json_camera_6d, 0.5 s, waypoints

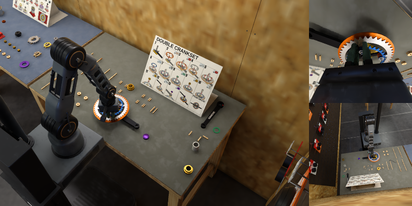R -226 57 1497, 0 63 78, -100 2 -1, 14. Base. Camera 1273, 0 -63 -78
{"arm": {"position": [-0.226, 0.057, 1.497], "rotation": [0.024, 0.777, -0.629, -1.000, 0.020, -0.014], "gripper": 0.014}, "base": [0.000, 0.000, 0.000]}

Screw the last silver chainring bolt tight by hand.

{"arm": {"position": [-0.215, 0.053, 1.501], "rotation": [0.813, 0.451, -0.368, -0.582, 0.635, -0.507], "gripper": 0.014}, "base": [0.000, 0.000, 0.000]}
